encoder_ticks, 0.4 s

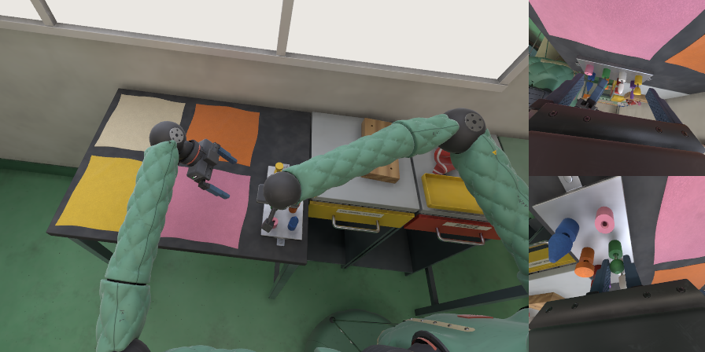R joints 106 -12 -90 93 -91 96 -58, 558 384 918, 32 -11 -94, 31 95 0, 23. L joints 95 81 -83 99 138 -98 -82, 631 516 963, -22 -67 -70, 95 -31 0, 110. Torso joints 453. Base. Camera 196 549 1709, 49 -16 -86, -19 -98 7
3259,1910,1021,3105,1007,3141,1389,23,3129,2965,1103,3174,3617,937,1120,110,453,0,0,2048

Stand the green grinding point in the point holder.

3257,1910,1019,3105,1006,3140,1389,19,3129,2965,1103,3173,3617,937,1120,110,453,0,0,2048
